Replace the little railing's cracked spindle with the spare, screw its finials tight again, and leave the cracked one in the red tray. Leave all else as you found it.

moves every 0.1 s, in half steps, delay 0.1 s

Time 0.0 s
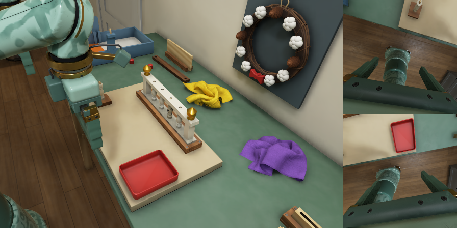C540 R461588343499600500555500417110e392546328 L405588406500600501556501417110e339540434

hold
Re503502488
Re508506472
R498500499e512508463
Re507506474
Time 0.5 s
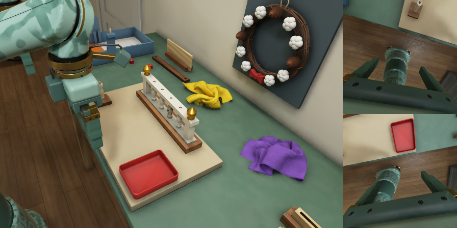C540 R461588343499600499555500417110e393547325 L405588406500600501556501417110e339540434

hold
hold
hold
hold
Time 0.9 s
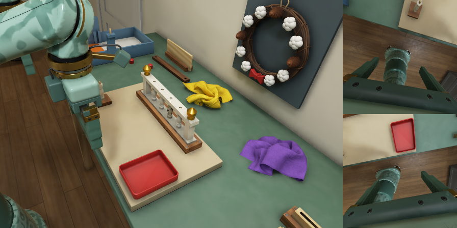C540 R461588343499600500555500417110e394548322 L405588406500600501556501417110e339540434

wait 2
B503495502
B507488505
B512481507
B517474510
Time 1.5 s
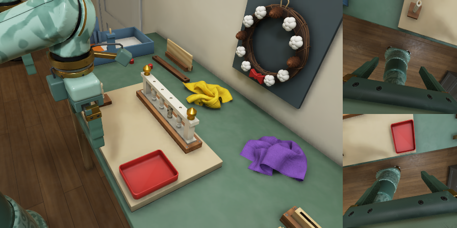C540 R464588342500600500556500417110e399548320 L408588406500600500556500417110e343540432

L504500498 B521467513
B524462515
B526458516
B528455517
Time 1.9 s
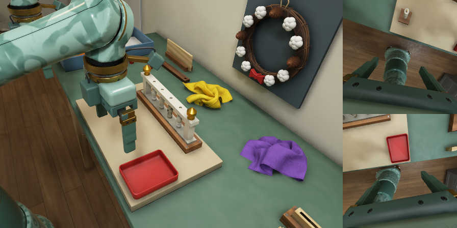C540 R481588340499600500559500419110e418548316 L422588401500600500560500420110e357540424

B529454518
B530454518
B530454518
B528457517
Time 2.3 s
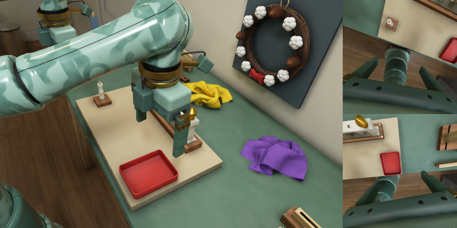C540 R503588339499600500564500423110e442548311 L441588396500600501564501423110e374540416

B525461515
B521466513
B518471511
B514478509
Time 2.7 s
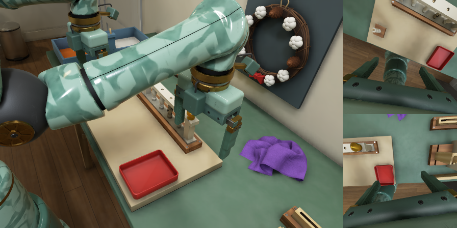C540 R520588338499600500567500425110e457548308 L456588393500600501567501426110e386540411

B509486506
B504494503
hold
hold
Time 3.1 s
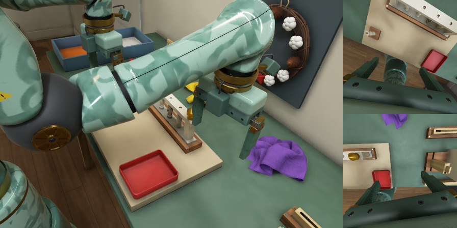C540 R528588339499600500568500427110e465548307 L462588392500600501568501427110e392540409

hold
hold
hold
hold
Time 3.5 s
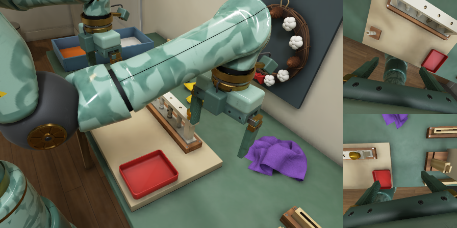C540 R527588339499600500568500427110e465548307 L462588392500600501568501427110e392540409

hold
R497496505 L502494508500520500497
R498492511500498500493 L510488518500544500491
R496486521500494500500 L517482530500572500500
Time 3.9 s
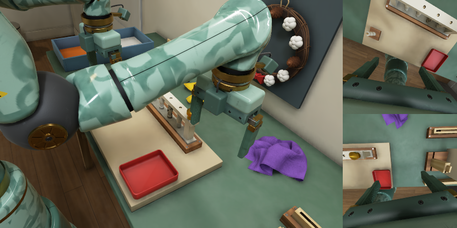C540 R527588339499600500568500427110e465548308 L462587394500600501560501420101e393538411

R494478529500492500485 L520476539500594500493
R490472539500492500500 L522472544500604500500
R490468546500492500492 L523472543500606500494
R489468547500490500500 L523472543500608500500
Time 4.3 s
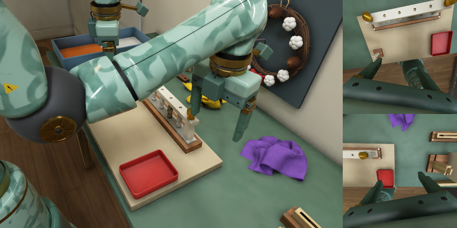C540 R526583347499600499572500431087e467546311 L467582402500600501495501400088e397532418

R490468546500490500493e519490514 L523472543500608500493
R488468545500490500500e519490514 L524472544500608500500
R489468547500490500492e520486517 L524472544500608500494
R489468547502490501500e519486519 L523474543500606500500
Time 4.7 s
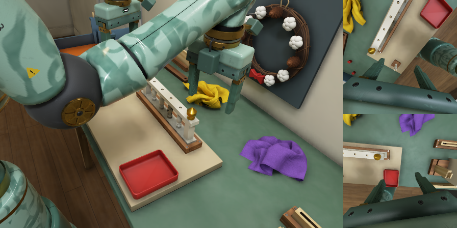C540 R523576357500600499577500436072e471544315 L472576411499600500425500434075e402525423

R489468547502490501492e520484520 L523474543498608499493
R487468546500490500500 L523472543499608497500
R490468546501490498494 L523470543501608498494
R491470544501490498500e495480542 L523472543501610498500
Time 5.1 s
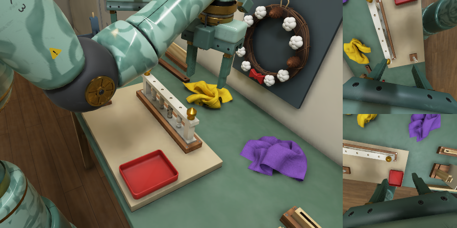C540 R522570366500600499581500442064e475541318 L477571420500600499400500499068e405521425

R492472540502492501495e475478558 L523472543501608498493
R490474534502494501500e477478552 L522472544501606498500
R492478528500494500497e486482536 L521474542501602498496
R493484522498494499500e493484526 L521476534501592498500
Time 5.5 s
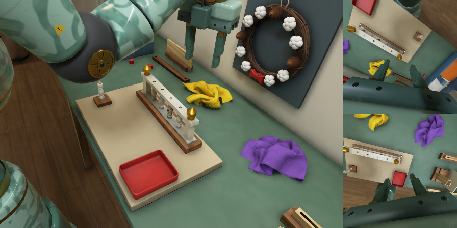C540 R519563376500600500585500447050e471535330 L482565431500600500437500577051e411513426

R497488517e495488518 L518480528501578498500
R498490511500498500500 L511486521500552500500
R497494508 L506492513500532500500
R498496503
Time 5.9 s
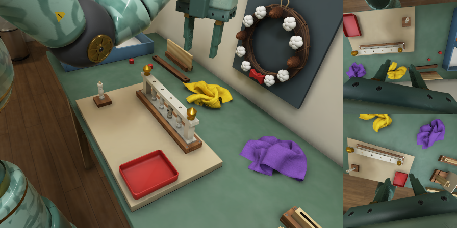C540 R519561379500600499586500450050e471533333 L485561436500600500479500598051e414510426

L500498500501504498500
hold
hold
hold
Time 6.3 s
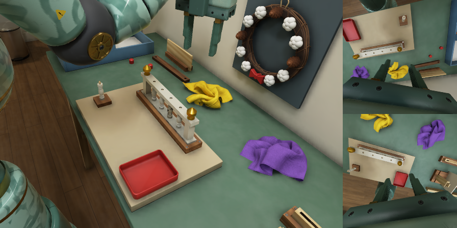C540 R519561379500600500586500450050e471533333 L486561437500600500486500599051e414510426

hold
R500502500 L500502500
R498512499e497514501 L498512499e502514497
R498524499e497528501 L498524499e501530498
R500538500e497540501 L498538499e501540498
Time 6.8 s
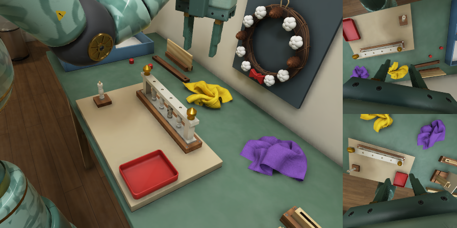C540 R519562379500600500586500450050e471534333 L486562437500600500486500599051e414511426

R502548501e498544499 L500546500e501542498
R500552500e499546497 L500550500e501544498
R500544500e498544499 L500544500e502542501
R498538499e499542502 L498540499e502542501
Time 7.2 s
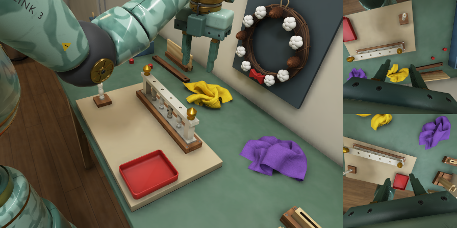C540 R519572379500600500586500450050e471543333 L486572437500600500486500599051e414520425

R498538499e497542501 L498538499e502542501
R500540500e497542501 L498540499e502542501
R500540500e499542502 L500540500e501540503
R500540500e499542502 L500538500e501540503
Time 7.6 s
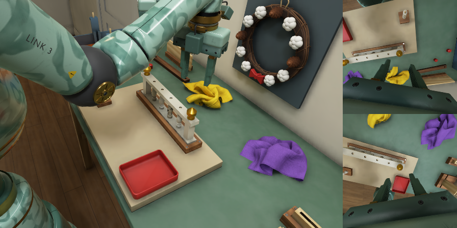C540 R519582379500600500586500450050e470554333 L486582437500600500486500599051e414532426

R500540500e499542502 L500536500e501540503
R499542497e499542502 L498536499e501540503
R499542497e501542503 L498536499e502540504
R500544500499500502500e502542501 L500538500e502540504
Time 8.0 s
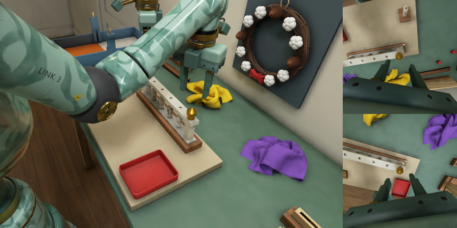C540 R519591379500600500586500450050e470563333 L486591437500600500486500599051e414541427

R500540500e501540506 L500536500e501540506
R500530500e495536511 L498524499e501536510
Re496520510 L498510499e500518507
hold
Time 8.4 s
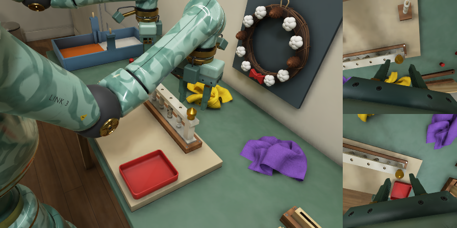C540 R519599379499600499586501450050e470571335 L486597437500600500486500599051e414548428

hold
L499500497
hold
R498502499
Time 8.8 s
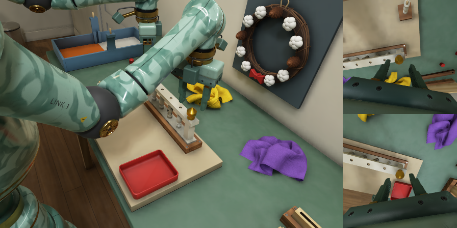C540 R519599379499600499586500450050e470570335 L486597436500600500486500599051e414547428

R500510500 L497512498
R502522501 L496526495502500501500
R502532501 L496538495
R500538500e496510488 L498544496
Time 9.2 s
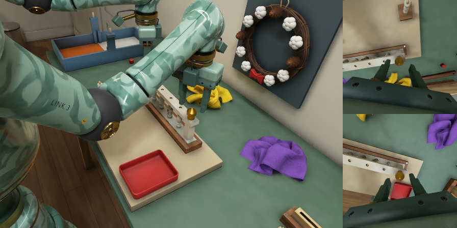C540 R519601380499600499586500450050e470571334 L485600436500600500486500599051e414548428

R500534500e501512484 L498538499
R498522499e503508488 L499524497
R498510499e503504492 L499510497
L500504500500500500500
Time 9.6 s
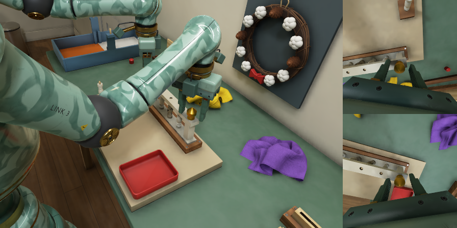C540 R519608380499600499586500450050e470573331 L485608436500600500486499599051e414551426

hold
R500498500500500500464 L500498500500500500463
hold
hold
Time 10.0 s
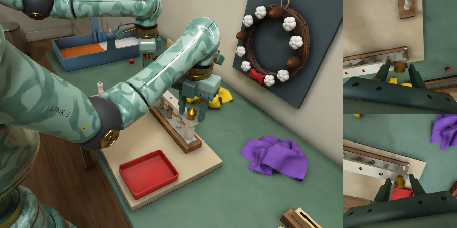C540 R519609380499600499586500450026e471573331 L485608436499600500486500599026e414551425

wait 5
R499498497
hold
hold
R499498497500456500500 L498498499500452500500
R499498497500414500500 L498498499500404500500
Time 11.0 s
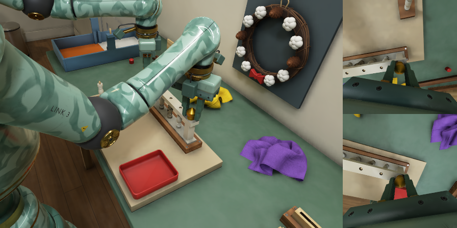C540 R519608380499600499588500453025e471573331 L485608436499600500482500598025e414551425

R499498497500398500500e533506471 L500498500500386500500
R501498498500396500500 L499498502500384500500
R501498498500394500500e538502470 L497498501500382500500
R499498497500396500500 L497498501500382500500
